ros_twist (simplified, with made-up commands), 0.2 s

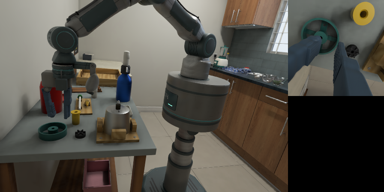R 684 207 896, 0 0 -100, -100 9 0, 28. Base. Camera 633 806 1171, -35 -89 -31, -94 33 12

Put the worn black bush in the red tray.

twist: {linear: {x: -0.181, y: 0.013, z: 0.133}, angular: {x: 0.00, y: 0.00, z: 0.00}}
gripper: {position: 0.028}
cmd_vel: {linear: {x: 0.000, y: 0.000}, angular: {z: 0.00}}
